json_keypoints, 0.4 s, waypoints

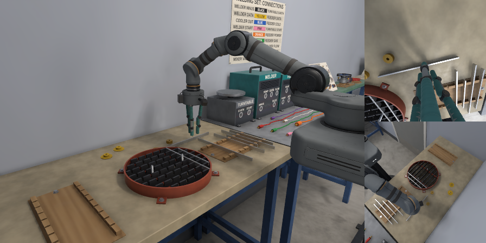R 671 43 47, -1 0 -100, 52 -86 0, 28. Base. Camera -124 810 440, 72 -63 -30, -66 -75 -1
{"arm": {"points": [671.4, 43.0, 166.8, 658.4, 63.1, 46.9, 682.9, 22.3, 46.8]}, "base": [0.0, 0.0, 0.000]}

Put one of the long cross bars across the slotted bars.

{"arm": {"points": [671.6, 44.8, 141.1, 659.3, 65.0, 21.0, 683.9, 24.3, 21.1]}, "base": [0.0, 0.1, 0.000]}
